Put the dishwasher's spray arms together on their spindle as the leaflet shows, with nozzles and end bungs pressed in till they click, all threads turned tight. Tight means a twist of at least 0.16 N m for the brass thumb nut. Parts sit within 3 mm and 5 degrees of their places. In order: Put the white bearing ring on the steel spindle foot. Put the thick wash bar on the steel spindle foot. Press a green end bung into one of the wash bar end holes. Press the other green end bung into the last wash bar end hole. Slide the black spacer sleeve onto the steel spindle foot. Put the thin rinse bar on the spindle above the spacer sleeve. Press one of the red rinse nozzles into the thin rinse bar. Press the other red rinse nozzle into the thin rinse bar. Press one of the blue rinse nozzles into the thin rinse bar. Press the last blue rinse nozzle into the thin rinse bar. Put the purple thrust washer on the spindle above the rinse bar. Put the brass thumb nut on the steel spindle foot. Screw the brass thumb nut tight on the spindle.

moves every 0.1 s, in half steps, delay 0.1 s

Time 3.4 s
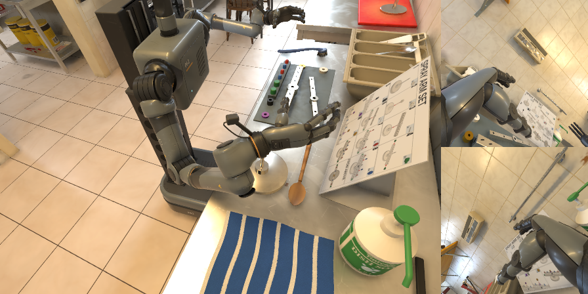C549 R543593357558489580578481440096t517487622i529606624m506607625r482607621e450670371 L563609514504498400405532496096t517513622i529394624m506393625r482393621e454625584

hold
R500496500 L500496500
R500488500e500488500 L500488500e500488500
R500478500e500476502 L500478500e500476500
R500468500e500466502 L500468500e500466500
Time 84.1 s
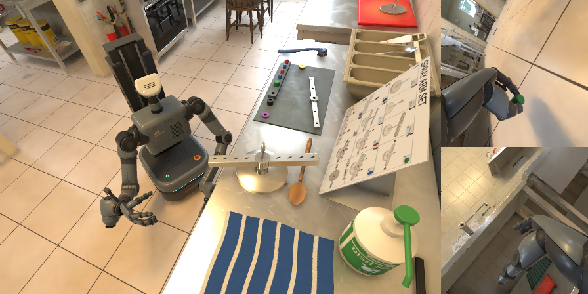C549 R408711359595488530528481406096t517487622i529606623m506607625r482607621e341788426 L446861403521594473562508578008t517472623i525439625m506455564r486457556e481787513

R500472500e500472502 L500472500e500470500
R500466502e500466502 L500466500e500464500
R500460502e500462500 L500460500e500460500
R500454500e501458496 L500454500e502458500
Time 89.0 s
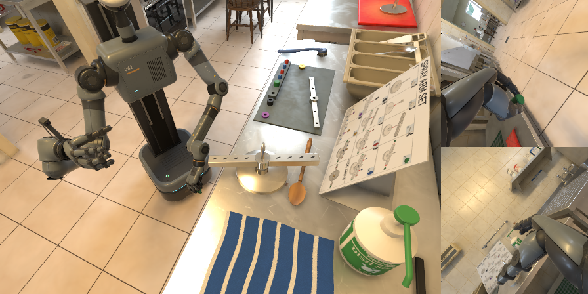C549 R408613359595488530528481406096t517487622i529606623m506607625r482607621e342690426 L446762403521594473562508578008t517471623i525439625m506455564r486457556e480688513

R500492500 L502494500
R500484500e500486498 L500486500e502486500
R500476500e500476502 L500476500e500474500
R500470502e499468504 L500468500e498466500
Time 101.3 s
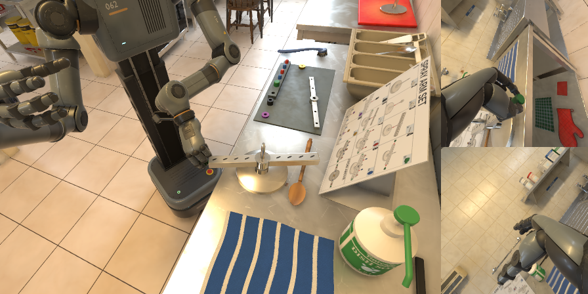C549 R431543327595488530528481406096t517487622i529606623m506607625r482607621e364620394 L472646361534594494484512598008t518472623i525439625m506455564r486457556e496617466

L518502503494500499500
L518502499504498499500
L519504497517498496500
L521504495527498496500
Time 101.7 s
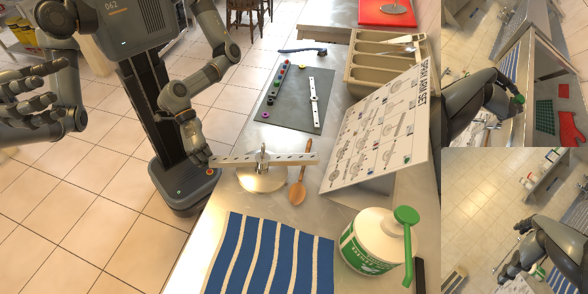C549 R430543328595488530528481406096t517487622i529606623m506607625r482607621e364620394 L472646362534594494485512598008t518472623i525439625m506455564r486457556e496618468

L519504495529498498500e498478459
L517502496523500497500e503476464
L516500498514500498500e507480477
L518500503502498498500e512492498
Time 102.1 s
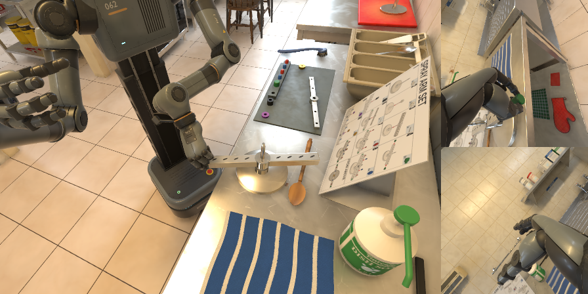C549 R430543327595488530528481406096t517487622i529606623m506607625r482607621e364620394 L473646361535593510485495599009t518472624i525439625m506455564r486457556e496614460

L518502505490498499500
L518502505486498500500
L518502505488498500500
L518502503492498499500
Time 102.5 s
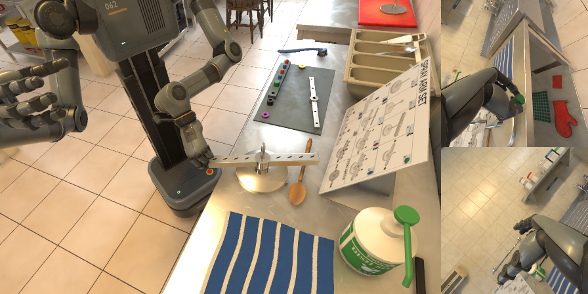C549 R430543327595488530528481406096t517487622i529606623m506607625r482607621e364620394 L473646361534594504485501599008t517472624i525439625m506455564r486457556e497614461

hold
hold
L508502501
L500502502t504471489i498527487
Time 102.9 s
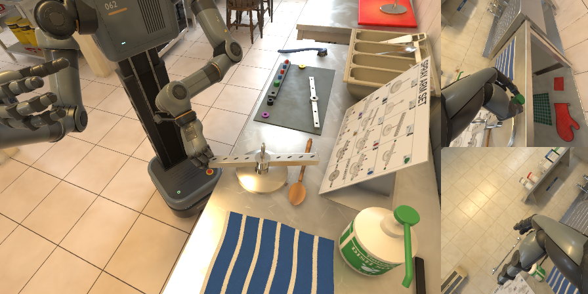C549 R430543327595488530528481406096t517487622i529606623m506607625r482607621e364620394 L473646361534594502484504599008t517472624i525439625m506455564r486457556e498615463

L500502500t501490498i499510497
Lt501501500i500499500
R498500500 L502500500t501501500i500499500
L500500500t501501500i500499500
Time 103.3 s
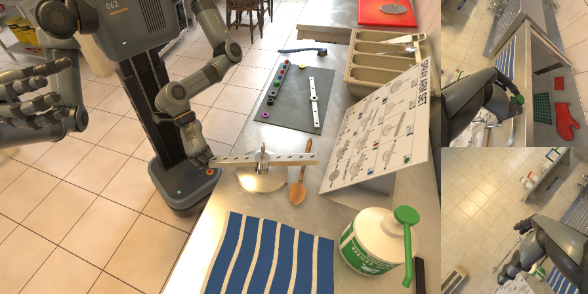C549 R431543327595488531528481406096t517487622i529606623m506607625r482607621e365620394 L473646361535594502484504599011t517474624i525437625m506455564r486457556e497615463

Lt501502500i500499500
R500500500 Lt501505500i501495500m500500502r500501502
Lt500509499i501489499m500501505r500501505
L500500500t500506500i501491500m500502507r500501505
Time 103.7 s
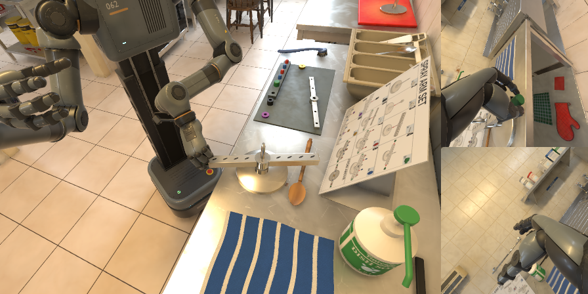C549 R431543327595488531528481406096t517487622i529606623m506607625r482607621e364620394 L473646361535594502484504599017t518478624i525433625m506455565r487458557e497615462

Lt499503500m500501507r500501505
L500498502t500499500i500499500m500500506r500501505
R502500502 L490482503r500501504
R504500503 L481466503500502502500t500499500r500501503
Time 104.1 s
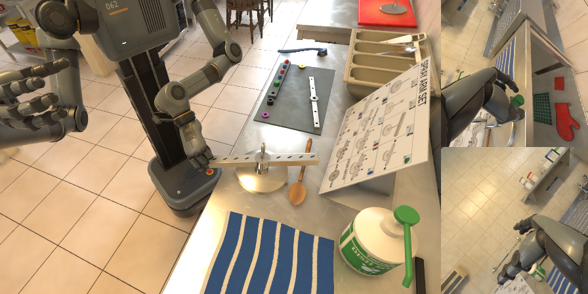C549 R431543327595488530528481406096t517487622i529606623m506607625r482607621e364620394 L473646362535594502484504599024t517482623i526426625m506457574r487459564e497615462

L489458508501510510500
L504460515499518518500
L523468520501522522500
L537476522500524524500t500498500i500502500
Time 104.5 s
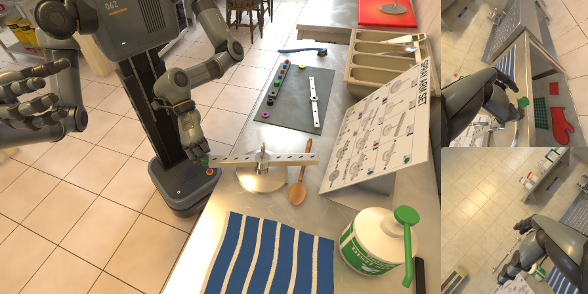C549 R431543327595488530528481406096t517487622i529606623m506607625r482607621e364620394 L471638364526597499493503600023t517481623i526426625m506456574r487460566e499615464

L543486521502524525500t500492500i499508500
L544494517502524525500t500489500i499511500e543488541
L546498515504524525500t500497500i500503500e541484536
L552500516506524525500t501486497i499513496m500500498r500500498
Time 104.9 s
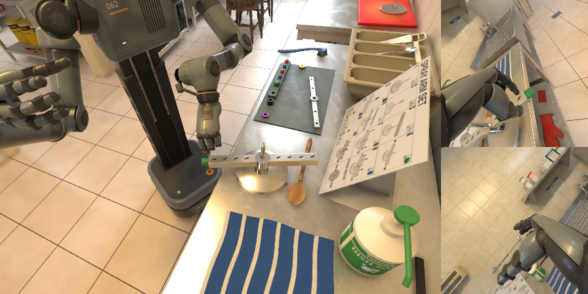C549 R431543327595488530528481406096t517487622i529606623m506607625r482607621e364620394 L480635368508600497511502599011t517473624i525435625m506456574r487460566e507613474

L554504516508524525500t500498500i500504500m500500501r500500501
L552510518508522525500t500499501m500500501r500500501
L541524512505516521500t500497500i500502500m500500501r500500501
L525536508504512513500t502480493i499518492m500500497r500500497
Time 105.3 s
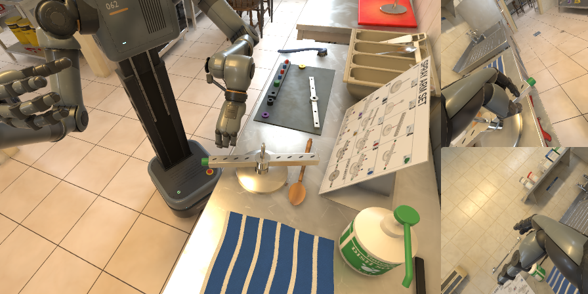C549 R431543327595489530528481406096t517487622i529606623m506607625r482607621e364620394 L491637371490599503528500596005t517469624i525439625m506456575r487460567e514609479

L510538503t499500500i500499500m500499500r500499500
L502530502502502502500m500500501r500500501
L498516502
L500506500t500504501
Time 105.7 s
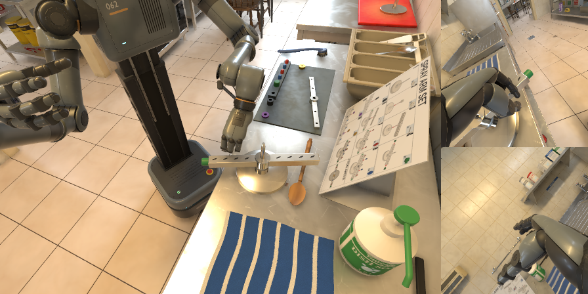C549 R431543327595488530528481406096t517487622i529606623m506607625r482607621e364620394 L492644372486599505532500595001t516466623i525441624m506456575r487460567e514610480

Li500499501
hold
hold
hold
L499502492
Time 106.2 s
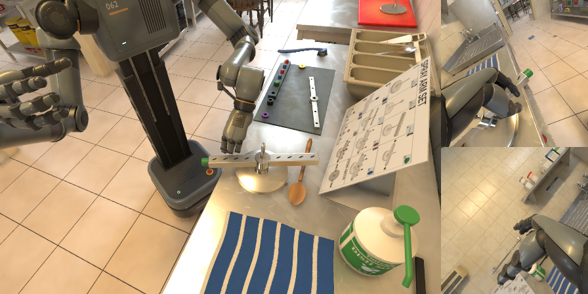C549 R431543327595489530528481406096t517487622i529606623m506607625r482607621e364620394 L492644372486599505532500595004t517468623i525439625m506456575r487460567e514610480

L499506482498498500500
L496504475498496500500
L494502473500494500500
L492500469500490500500
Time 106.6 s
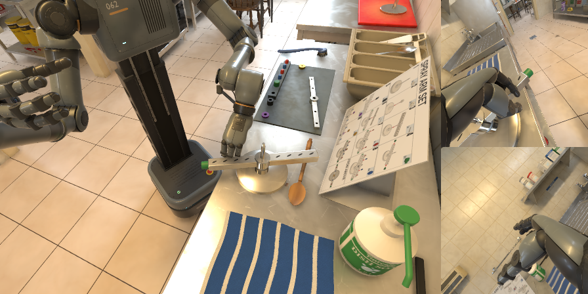C549 R431543327595489530528481406096t517487622i529606623m506607625r482607621e364620394 L492645368486599504530500595004t517468623i525439625m506456575r487460567e513610478

L493500465500488500500
L497500453500484500500
L503500442500480498500
L509500437500478498500
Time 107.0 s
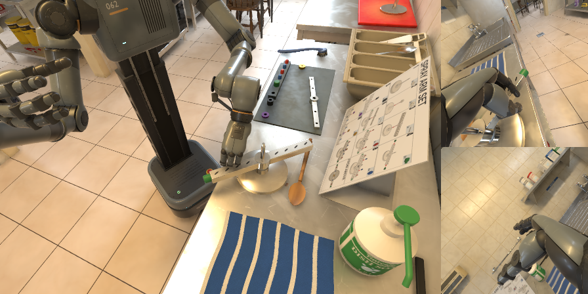C549 R431543328595489530528481406096t517487622i529606623m506607625r482607621e364620394 L491645359485599503520500598004t517468624i525439625m506456575r487460567e511610471

L516500436498478500500
L522500447498480500500
L525500457498482500500
L525500465498484500500
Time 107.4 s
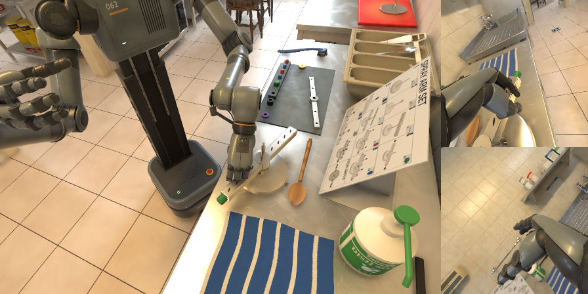C549 R431543327595488530528481406096t517487622i529606623m506607625r482607621e364620394 L495645346485599501505500600004t517468624i525439625m506456575r487460567e507607460

L524500471500486498500
L522500477500488498500
L517500482498492500500
L514500488498494500500
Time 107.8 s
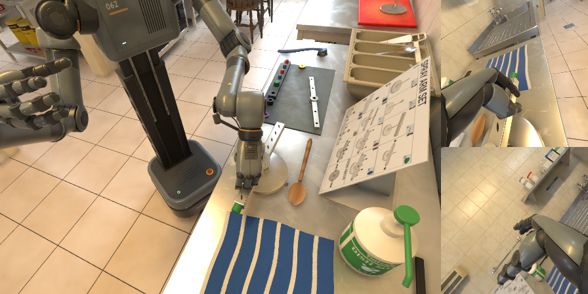C549 R431543327595489530528481406096t517487622i529606623m506607625r482607621e364620394 L500645340485599500495500600004t517468624i525439625m506456575r487460567e505604454

L511498492500494500500
L509500493500496500500
L509500495
L505500497500498500500
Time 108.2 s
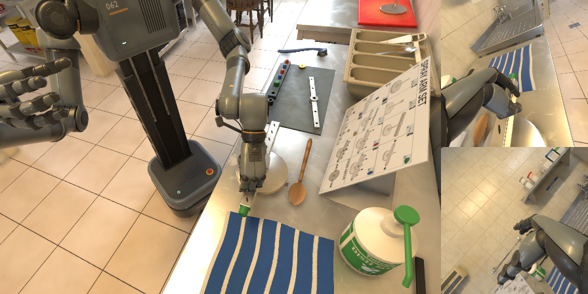C549 R431543327595489530528481406096t517487622i529606623m506607625r482607621e364620394 L502645338485599499492500600004t517468624i525439625m506456575r487460567e504602452

hold
hold
hold
L495488503
L491474505
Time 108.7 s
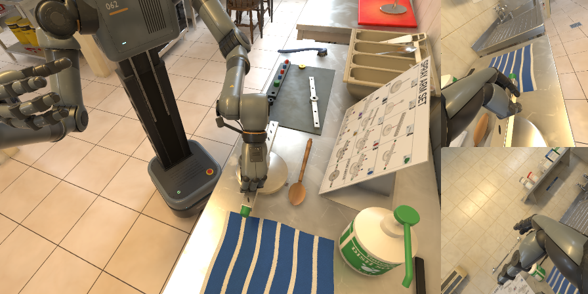C549 R431543327595488530528481406096t517487622i529606623m506607625r482607621e364620394 L502645337485599499491500600004t517468624i525439625m506456575r487460567e504602452

L489466506
L489464506
L493470503
L496480501
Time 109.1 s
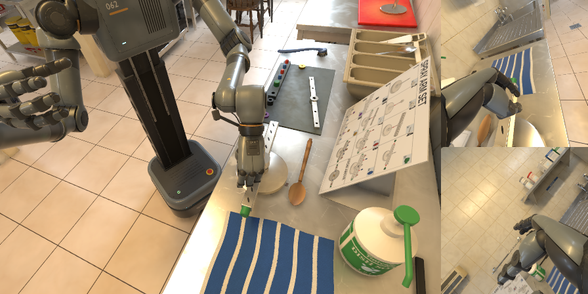C549 R431543327595488530528481406096t517487622i529606623m506607625r482607621e364620394 L500639339485599499491500600004t517468624i525439625m506456575r487460567e505602453

L498490500
hold
hold
hold
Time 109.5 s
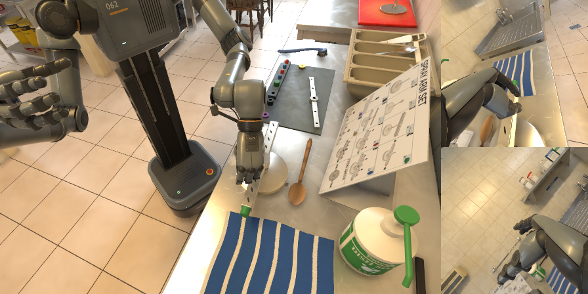C549 R431543327595488530528481406096t517487622i529606623m506607625r482607621e364620394 L500636339485599499491500600004t517468624i525439625m506456575r487460567e505602453

Lt500501501i500497501m500500501
Lt500511502i501486502m500499511
Lt500526502i503471502m500485534
Lt500536499i503464499m500455546
Lt500533496i503473496m500443534
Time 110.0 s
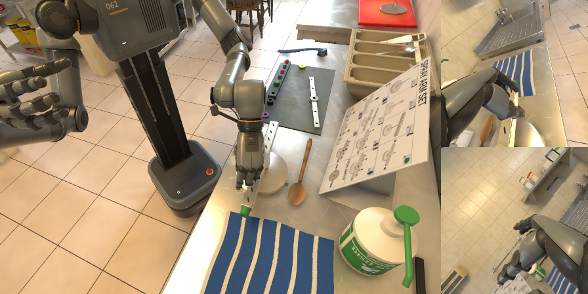C549 R431543327595488530528481406096t517487622i529606623m506607625r482607621e364620394 L500636339485599499491500600036t517486626i527417628m506450601r487460567e505602453

Li502484496m500456514
Lm500476501
hold
hold
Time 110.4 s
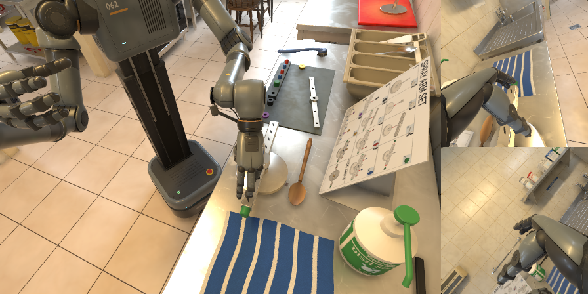C549 R431543327595488530528481406096t517487622i529606623m506607625r482607621e364620394 L500636339485599499491500600096t516512622i529396624m506397625r487460567e505602453

hold
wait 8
L510494512500494498500t500495502i500501501m500501500
L523488526501488496500t500487502i499506501m500507500
L540480542501482494500t500483501i499511501m500512500
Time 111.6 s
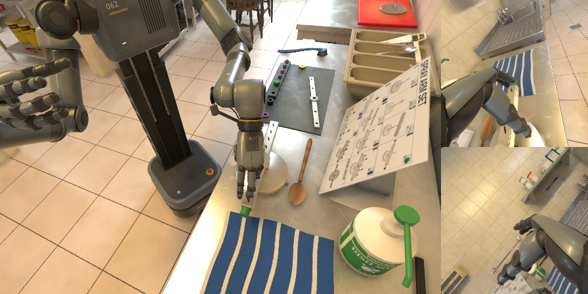C549 R431543327595488530528481406096t517487622i529606623m506607625r482607621e364620394 L500635339485599499489500599096t516512622i529395624m506393625r487460567e506602454

L554474557501478494500t500489501i499514501m500512500
L561472568501476494500i499512500m500512500
L562472576503476492500i499511500m500512500
L561474580503474492500t500499498i499510500m500512500
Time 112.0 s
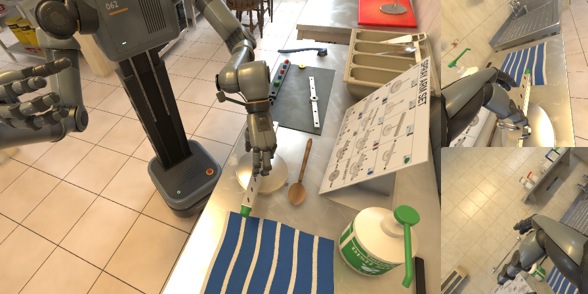C549 R431543327595488530528481406096t517487622i529606623m506607625r482607621e364620394 L511630351490599497474501596070t517496626i527410625m506408625r487460567e511605464

L559478581503474492500t500494499i499511500m500512500
L554484585505474493500t500492499i500504500m500505500e521506564
L550490588507472493500t500490500i500505500m500505500
L543496593507470493500t500495500i500501500m500501500
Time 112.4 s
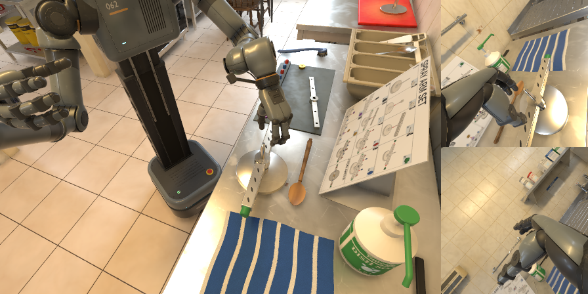C549 R431543327595488531528481406096t517487622i529606623m506607625r482607621e364620394 L524626369496600497455501589053t517491624i526422625m506422625r487460567e515608478

L536504596507470493500t501493500i499507499m500506499r500500499
L530510597507470493500t500499500i500502500m500502500r500499500
L526514599507472493500t500496500r500499500
L524518601507474495500t500487498i500505499m500506499r500500499
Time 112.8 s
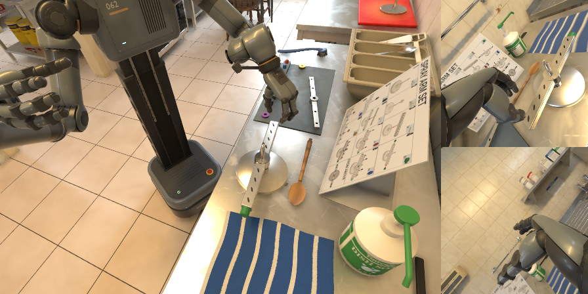C549 R431543327595488531528481406096t517487622i529606623m506607625r482607621e364620394 L533626390502600501436500577041t517484624i526427624m506426624r487460566e516611493

L522520600509476495500t500498500i500499500m500499500r500501500
L520520600509478495500t500501500i500498500m500499500
L518520600507480495500
L518522600507480497500e480490584
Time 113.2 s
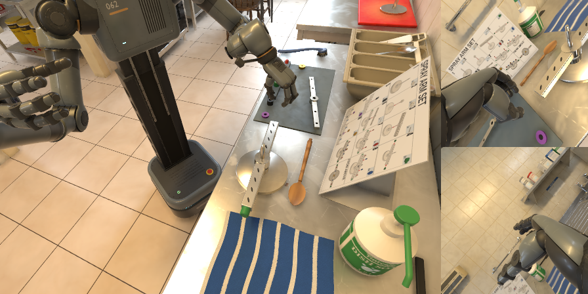C549 R431543327595489530528481406096t517487622i529606623m506607625r482607621e364620394 L538630412505600506423500564036t517479623i526426625m506426624r487460566e512612511

L520522600507480497500
L520522600507482497500
L520520600507482497500
L518520598507482497500
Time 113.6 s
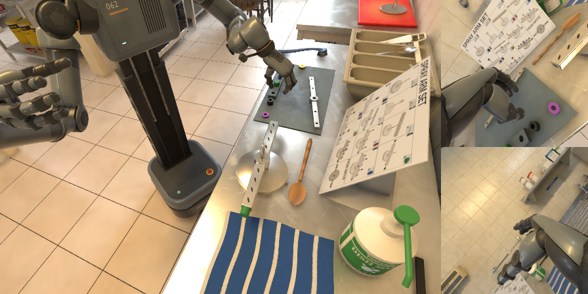C549 R431543327595488530528481406096t517487622i529606623m506607625r482607621e364620394 L542634434506599510414500552039t517481623i526425625m506426624r487460567e506610529

L518522598507484497500
L518524596507484497500
L517524589507484497500
L515524575507486497500
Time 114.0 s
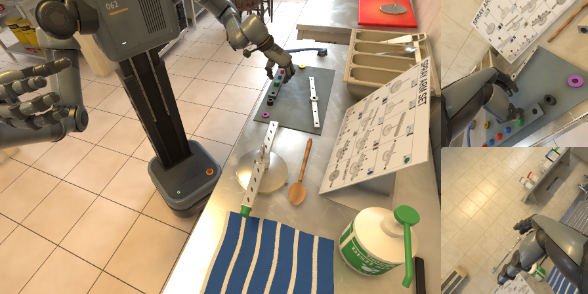C549 R431543327595488530528481406096t517487622i529606623m506607625r482607621e364620394 L546639456507599515408500540039t517481623i526425625m506426624r487460567e495605545

L512524556506488499500
L506526531504492499500e486492514
R500500498 L501526510e495496505
L500516500
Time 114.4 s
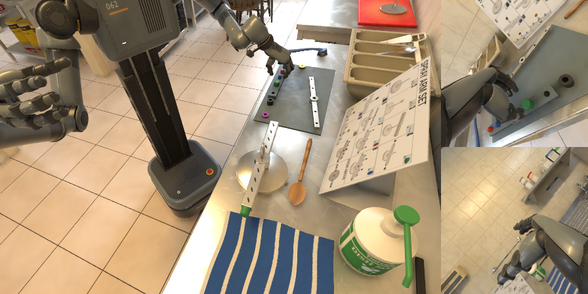C549 R431543328595488530528481406096t517487622i529606623m506607625r482607621e364620394 L548645468506598519405500532039t517481623i526425625m506426624r487460567e489603552

hold
hold
hold
hold
L498514500
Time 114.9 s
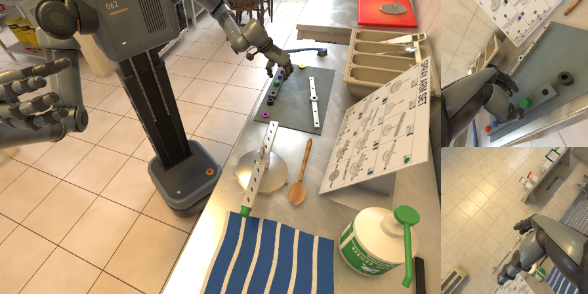C549 R431543327595488530528481406096t517487622i529606623m506607625r482607621e364620394 L548647468507598519405500532039t517481623i526425625m506426624r487460567e488603552

L498530500500498500500
L498532500
L498524500
L498512500
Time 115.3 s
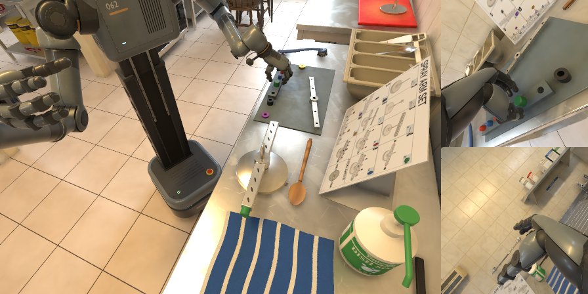C549 R431543327595489530528481406096t517487622i529606623m506607625r482607621e364620394 L548652468506598519405500531039t517481623i526425625m506426624r487460567e487604551

L500504500
hold
Lt500497500i500503500m500502500
L500500500t500495500i500505500m500505500
hold
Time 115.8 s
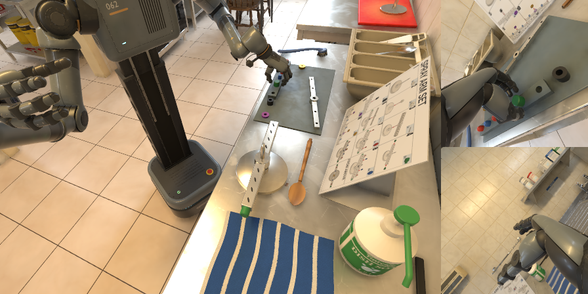C549 R431543327595489530528481406096t517487622i529606623m506607625r482607621e364620394 L548653468506598519405500531036t517479623i526427625m506427624r487460567e487604551

Lt500496500i500505500m500505500
Lt500496500i500505500m500505500
Li500505500m500505500
Lt500496500i500505500m500505500
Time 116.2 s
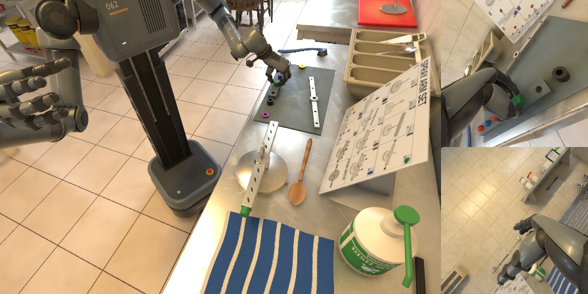C549 R431543327595489530528481406096t517487622i529606623m506607625r482607621e364620394 L548653468506598519405500531024t517474624i525433625m506434624r487460567e487604551

Lt500496500i500505500m500505500
Lt500501500i500501500m500505500
Lt500499500i500502500m500501500
Lt501487497i499507498m500504498r500500499
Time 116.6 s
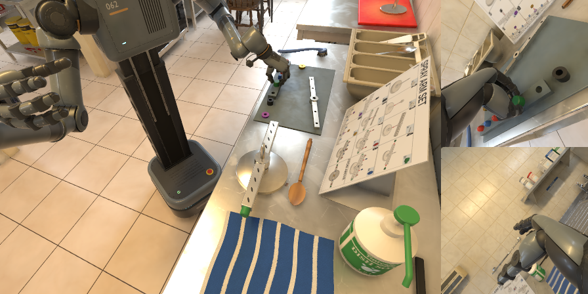C549 R431543327595488530528481406096t517487622i529606623m506607625r482607621e364620394 L548653468506598519405500531020t517474624i525436625m506439625r487460567e487604551

Lt502475492i499512496m500509495r500500497
Lt503471489i499514495m500512494
Li499514495r500500497
Lt504472489i499516494m500513494r500500497
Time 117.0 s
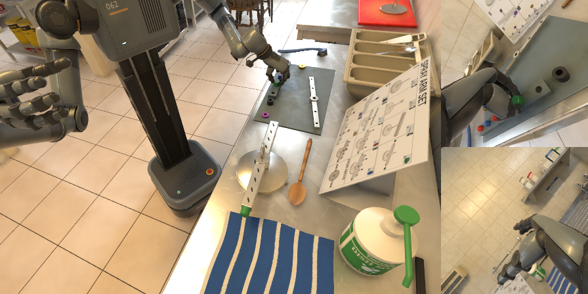C549 R431543327595488530528481406096t517487622i529606623m506607625r482607621e364620394 L548653468506598519405500531016t516470623i525437625m506439624r487460564e487604551

Lt505472489r500500497
Lt505471489i499517494r500500497
L500496500t505470488m500514494r500500497
L500478500
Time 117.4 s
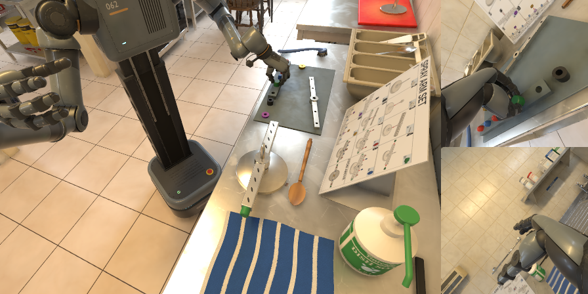C549 R431543327595488530528481406096t517487622i529606623m506607625r482607621e364620394 L548653468506598519405500531016t516470623i525437625m506439624r487460560e487604551

L500460498498500502500t505469487i499518493m500514493r500499498
L503456494489498508500
L504464488480498513500e495498503
L507478483473496516500r500499499e490504501
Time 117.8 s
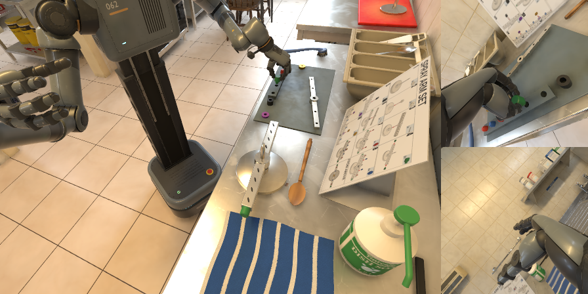C549 R431543327595488530528481406096t517487622i529606623m506607625r482607621e364620394 L548646467502599513405498530015t516470623i525437625m506439624r487459558e487604551

L507490479471496518500e487512494
L508496473469496518500e487516490
L506498471469494518500
L505502468469494518500
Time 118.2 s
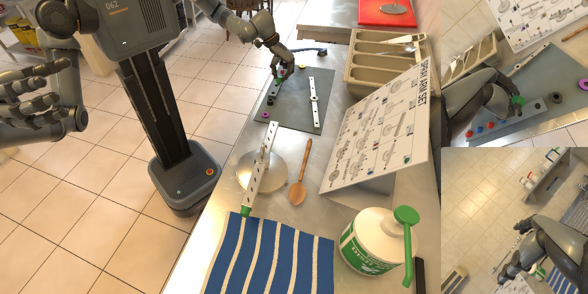C549 R431543327595489530528481406096t517487622i529606623m506607625r482607621e364620394 L549643461489599491405492529015t516470623i525437625m506439624r487458557e485606550

L503504468469496518500
L503506466467496517500
L501508464467496517500
L498510461469496518500
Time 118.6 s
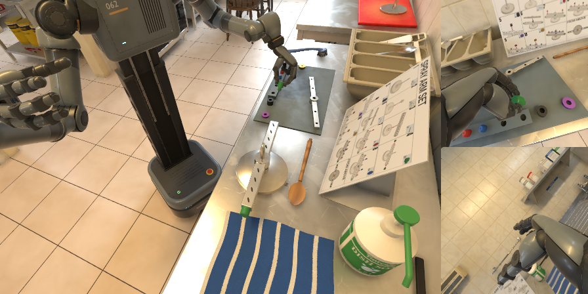C549 R431543327595489530528481406096t517487622i529606623m506607625r482607621e364620394 L549644453476591467405485529015t516470623i525437625m506439624r487458557e482611547

L496512459469494518500
L495512455467494515500
L493514454467496515500
L491514454469496516500
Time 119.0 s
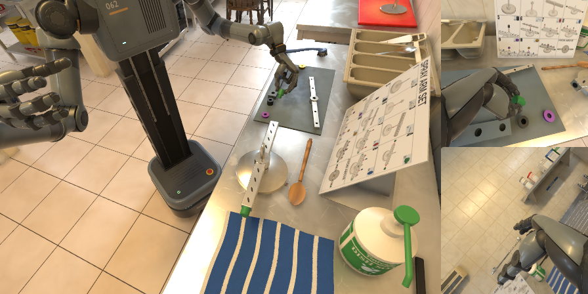C549 R431543327595489530528481406096t517487622i529606623m506607625r482607621e364620394 L548646442466577446407480530015t516470623i525437625m506439624r487458557e479616542

L489512454467494515500
L488510456467494515500
L488510456467496515500
L487508454468496513500
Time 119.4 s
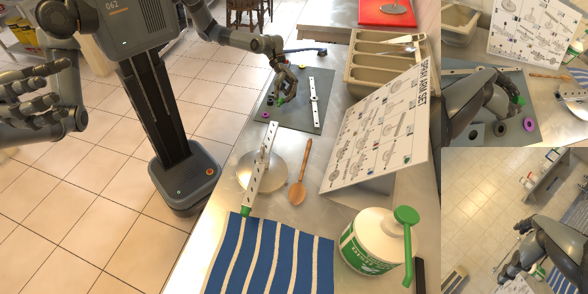C549 R431543327595489530528481406096t517487622i529606623m506607625r482607621e364620394 L546648431460557428408476532015t516470623i525437625m506439624r487458557e475620536

L485506453468494513500
L483506453467494515500t506469487r500499499
L481506451470496514500
L481504451474496512500
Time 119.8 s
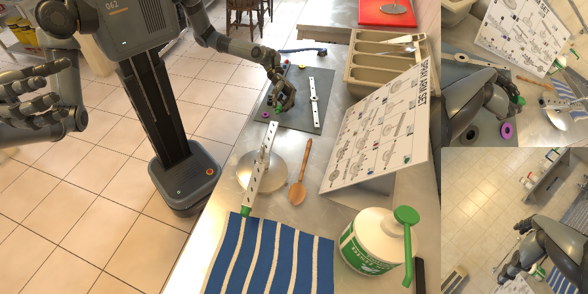C549 R431543327595489530528481406096t517487622i529606623m506607625r482607621e364620394 L542649420458533415410474535015t516470623i525437625m506439624r486458556e472624530

L483502453478496509500
L485500461487498504500
L488500472
L494500485
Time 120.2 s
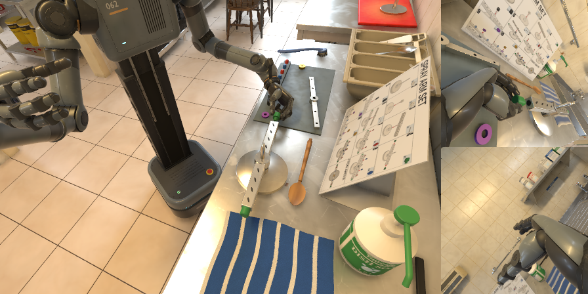C549 R431543327595489530528481406096t517487622i529606623m506607625r482607621e364620394 L539648411458519411411474537015t517470623i525437625m506439624r486457556e470627523

hold
hold
hold
hold
L497500495496496501500
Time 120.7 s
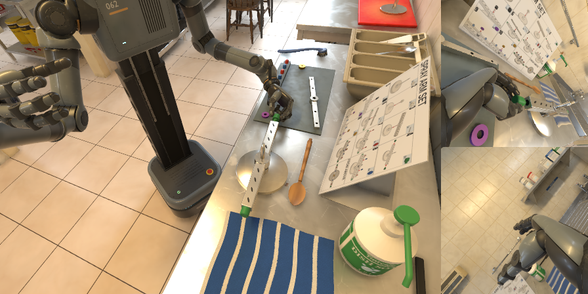C549 R431543327595489530528481406096t517487622i529606623m506607625r482607621e364620394 L538648410458520411411474537015t517470623i525437625m506439624r486457556e469627522

L496502489493494503500
L494502487
L494498487498500502500
L496500487498500500500
